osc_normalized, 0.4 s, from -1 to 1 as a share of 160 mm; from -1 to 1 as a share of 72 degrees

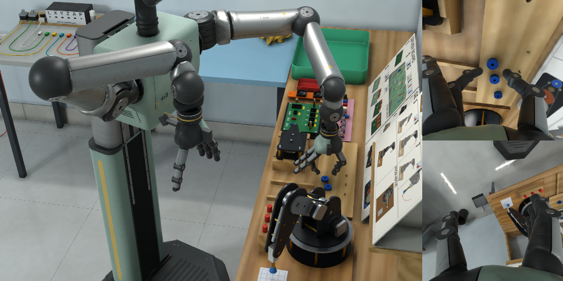R 399 -296 396, 1 0 -100, 0 100 0, 126, tips 0 -75 145, 23 74 147, 0 74 147, -23 74 147. L 526 277 50, 0 -2 -100, 90 43 -1, 36, tips 0 28 145, 23 -99 132, 0 -26 146, -23 -100 131. Camera 1134 -1301 1353, -46 68 -57, 84 54 -4

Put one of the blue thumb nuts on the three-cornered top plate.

[0.000, 0.000, 0.000, 0.000, 0.000, 0.000, -1.00, 0.000, 0.000, 0.000, 0.000, 0.000, 0.000, 0.000, 0.000, 0.000, 0.000, 0.000, 0.000, -0.016, 0.010, -0.117, -0.006, -0.003, 0.007, 0.42, 0.000, 0.000, 0.000, 0.000, -0.008, -0.006, 0.000, 0.000, 0.000, 0.000, 0.001, 0.007]
